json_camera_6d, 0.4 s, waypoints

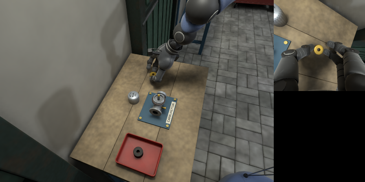R 73 -86 780, -33 42 85, 0 -90 44, 33, tips 0 -28 177, 15 33 178, -15 23 179. Camera 599, -8 -61 -79
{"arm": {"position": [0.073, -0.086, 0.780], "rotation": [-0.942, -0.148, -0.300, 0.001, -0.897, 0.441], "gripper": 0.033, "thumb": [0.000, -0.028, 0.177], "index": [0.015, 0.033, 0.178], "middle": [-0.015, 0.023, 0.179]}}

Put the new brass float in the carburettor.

{"arm": {"position": [0.072, -0.093, 0.767], "rotation": [-0.942, -0.148, -0.300, 0.001, -0.897, 0.441], "gripper": 0.018, "thumb": [0.000, -0.021, 0.175], "index": [0.015, 0.033, 0.178], "middle": [-0.015, 0.019, 0.178]}}
